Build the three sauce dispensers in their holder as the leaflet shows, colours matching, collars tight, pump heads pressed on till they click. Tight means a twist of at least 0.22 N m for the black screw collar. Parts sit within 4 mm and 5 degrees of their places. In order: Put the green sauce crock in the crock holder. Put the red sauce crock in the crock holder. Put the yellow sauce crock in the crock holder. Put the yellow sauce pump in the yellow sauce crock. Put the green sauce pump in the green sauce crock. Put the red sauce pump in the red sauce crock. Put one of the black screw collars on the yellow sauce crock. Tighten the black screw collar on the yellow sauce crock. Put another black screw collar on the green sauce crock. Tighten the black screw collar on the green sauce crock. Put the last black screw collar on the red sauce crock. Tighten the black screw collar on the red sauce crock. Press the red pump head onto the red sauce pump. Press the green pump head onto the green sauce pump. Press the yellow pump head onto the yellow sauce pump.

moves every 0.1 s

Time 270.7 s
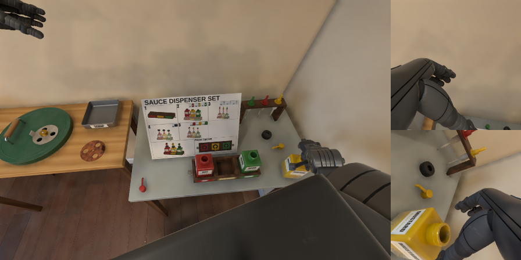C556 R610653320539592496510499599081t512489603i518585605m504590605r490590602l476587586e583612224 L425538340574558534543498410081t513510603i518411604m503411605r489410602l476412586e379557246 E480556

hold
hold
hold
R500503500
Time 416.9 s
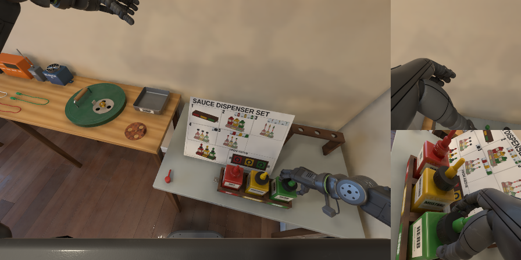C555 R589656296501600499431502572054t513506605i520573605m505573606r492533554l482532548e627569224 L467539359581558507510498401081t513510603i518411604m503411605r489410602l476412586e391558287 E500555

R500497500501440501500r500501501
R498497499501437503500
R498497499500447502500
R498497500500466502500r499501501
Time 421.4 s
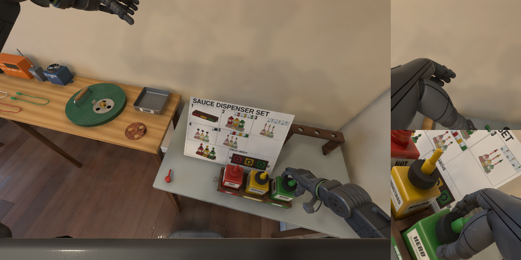C555 R589656297501600500477500597054t513506605i520572605m505573606r492534552l482533547e616586208 L467538359581558507510498401081t513510603i518411604m503411605r489410602l476412586e391558288 E500555

R501499500499445501500l501499502e550424578
R504499501499446500500
R503498501500444500500r500500502l500500501
R500496499501440502500l500500501
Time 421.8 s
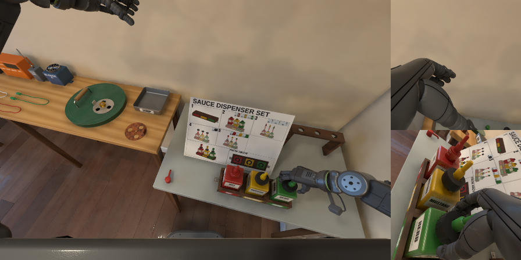C555 R590657296502600499418503557054t513506605i520572605m505573606r492534554l482532549e628570227 L467539359581558507510498401081t513510603i518411604m503411605r489410602l476412586e391558286 E500555

R498496499501438503500
R498497499500451502500
R498498500500470501500l500501501
hold
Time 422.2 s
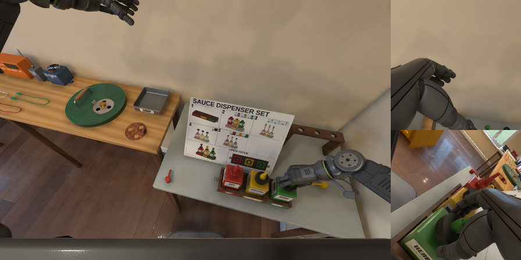C555 R589656296500600500400500503054t513506605i520572605m505573606r492534555l482532550e625579234 L467539359581559507510498401081t513510603i518411604m503411605r489410602l476412586e391558287 E500555

R499499499
hold
hold
Rt499503500i500497500m500496500
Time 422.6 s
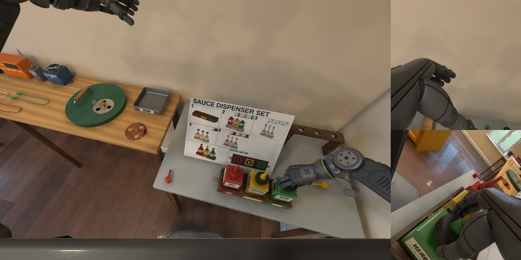C555 R589656296500600500400500499054t513506605i520572605m505573606r492534555l482533550e625579234 L467539359581558507510498401081t513510603i518411604m503411605r489410602l476412586e391558287 E500555

Rt499508500i500491500m500490500
Rt500511500i500489500m500489500
R500499499500501500500t500510500i500495500m500494500
R500499499t500504500m500497499
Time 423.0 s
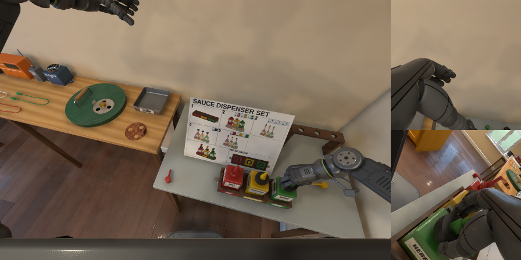C555 R589656296500600500400500500042t512511605i520565606m505566606r492534555l482533550e625580234 L467539359581558507510498401081t513510603i518411604m503411605r489410602l476412586e391558287 E500555

Rt501517497i499492499m500491497r500500499l500500498
R500500499500501500500t502528493i499486497m499485495r500500497
R500500499500502500500t503532490i498484496m499483494l501500498
R499499499500509500500t503533489i498481495m499480493l501500498
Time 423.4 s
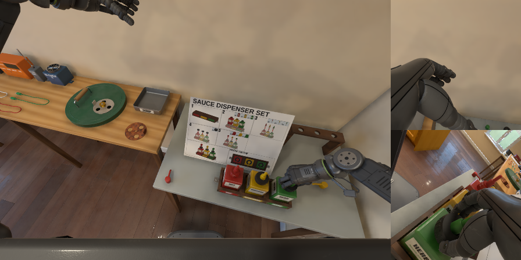C555 R589656296500600500400500502039t512513605i520565605m505566605r492534552l482533548e625579234 L467539359581558507510498401081t513510603i518411604m503411605r489410602l476412586e391558287 E500555

R499499499500516500500r500500498
R500499499500521500500r500500498l500500498
R500499499500523500500t505532490i498483496m500481494r500500498l500500498
R500499499500524500500t506530492i498485497m500482495r500500498
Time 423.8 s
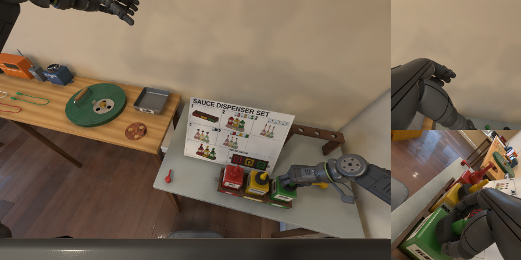C555 R589656296500600500403500524039t508513604i521563605m506566605r492534550l482533546e626576231 L467539359581558507510498401081t513510603i518411604m503411605r489410602l476412586e391558287 E500555

R500499499501524500500t508528493i498486497m499483495r500500498l500500498
R500499499501525500500t510525494i498488498m499484496r500500498e506481494
R501500500500524500500t512523495i498489498m498486496l500501498
R501500500500520500500t514521496i497491498r499501499
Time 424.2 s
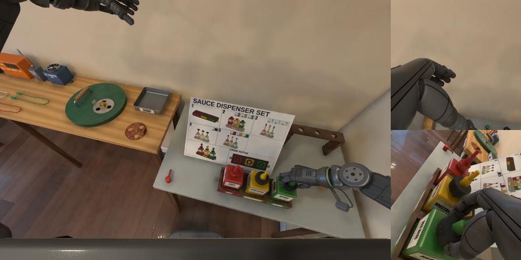C555 R589655296500600500413500549039t504513604i522563605m507567606r492534548l482534544e628571229 L467539359581558507510498401081t513510603i518411604m503411605r489410602l476412586e392558287 E500555

R500500499500500500500t516519497m498487497
Rt518519497l500501499
Rr500501499
Ri497491499m498486497
